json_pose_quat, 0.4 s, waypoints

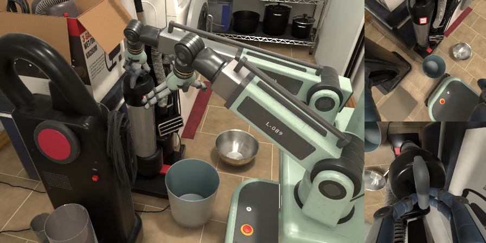R 755 -301 688, 21 -37 -91, 98 2 22, 17, tips 0 -21 144, 12 13 146, -12 12 146. L 510 -43 766, 26 -35 -90, -79 -61 0, 126, tips 0 101 126, 12 -102 128, -12 -102 128. Camera 289 728 1313, 20 -76 -63, -97 -25 0
{"right": {"position": [0.755, -0.301, 0.688], "rotation": [0.210, 0.696, 0.684, -0.056], "gripper": 0.017, "thumb": [0.000, -0.021, 0.144], "index": [0.012, 0.013, 0.146], "middle": [-0.012, 0.012, 0.146]}, "left": {"position": [0.510, -0.043, 0.766], "rotation": [0.100, 0.875, -0.430, 0.199], "gripper": 0.126, "thumb": [0.000, 0.101, 0.126], "index": [0.012, -0.102, 0.128], "middle": [-0.012, -0.102, 0.128]}}

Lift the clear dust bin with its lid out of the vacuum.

{"right": {"position": [0.754, -0.300, 0.716], "rotation": [0.209, 0.696, 0.684, -0.056], "gripper": 0.002, "thumb": [0.000, 0.012, 0.126], "index": [0.012, -0.014, 0.133], "middle": [-0.012, -0.013, 0.133]}, "left": {"position": [0.510, -0.043, 0.765], "thumb": [0.000, 0.092, 0.135], "index": [0.012, -0.094, 0.134], "middle": [-0.012, -0.094, 0.134]}}
